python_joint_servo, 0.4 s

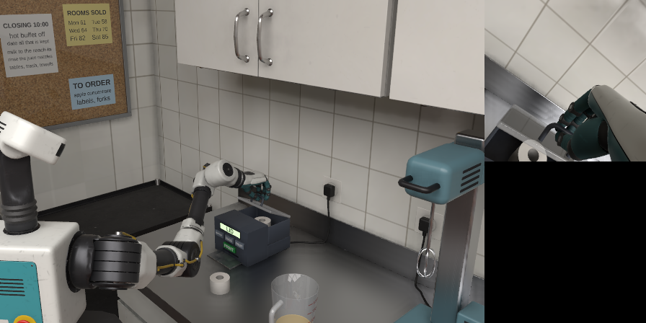R joints 60 13 63 -28 -68 35, 700 -457 188, 30 -30 -90, 64 -64 43, 0, tips 15 40 123, 21 52 125, 4 52 124, -13 53 122, -27 50 110. Torso joints 326. Camera -867 -512 840, 95 7 -32, 7 -100 0
arm.servo_j([1.045, 0.224, 1.098, -0.490, -1.192, 0.613])
arm.gripper.move(0.000)
arm.move_thumb(0.015, 0.040, 0.123)
arm.move_index(0.021, 0.052, 0.125)
arm.move_middle(0.004, 0.052, 0.124)
arm.move_ring(-0.013, 0.053, 0.122)
arm.move_little(-0.027, 0.050, 0.110)
torso.move(0.326)

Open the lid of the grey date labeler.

arm.servo_j([1.255, 0.244, 0.808, -0.456, -1.160, 0.585])
arm.move_thumb(0.016, 0.051, 0.120)
arm.move_index(0.021, 0.046, 0.123)
arm.move_middle(0.004, 0.051, 0.123)
arm.move_ring(-0.012, 0.049, 0.121)
arm.move_little(-0.027, 0.051, 0.110)
